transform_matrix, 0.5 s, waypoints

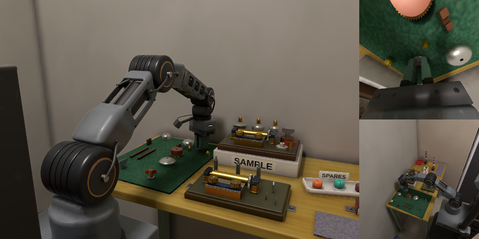R 643 -12 888, 0 0 -100, 48 88 0, 13. Base. Camera -324 -426 1261, 86 45 -25, 46 -89 -1
matrix: -0.879 0.477 -0.002 0.643 0.477 0.879 -0.001 -0.012 0.001 -0.002 -1.000 0.888; gripper: 0.013
base: 0.000 0.000 0.000

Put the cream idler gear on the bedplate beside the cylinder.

matrix: -0.879 0.477 -0.001 0.627 0.477 0.879 -0.001 -0.029 0.001 -0.002 -1.000 0.968; gripper: 0.009
